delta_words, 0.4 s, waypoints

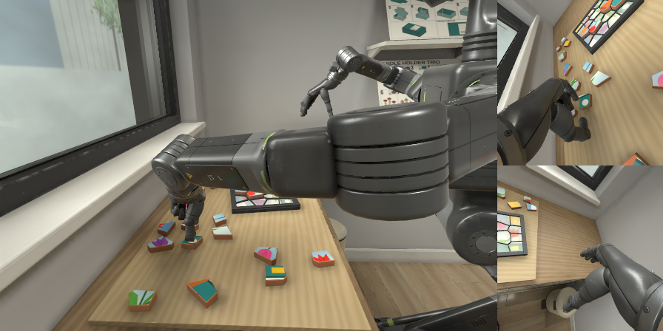R 263 139 1067, 0 100 0, -81 0 59, 96, tips 15 -12 123, 21 106 124, 4 106 125, -13 107 122, -28 104 102. L -131 321 524, -13 99 0, 6 0 -100, 23, tips 16 -20 107, 17 -73 107, 7 -43 74, -10 -40 66, -21 -40 59. Base. Camera 395, -1 31 95, 100 3 0

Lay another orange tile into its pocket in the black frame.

R right 0 L left 63 down 26 near 126 cw 5 tipleft 3t500500500i500500500m500500500r500500499l500501500 B500500500
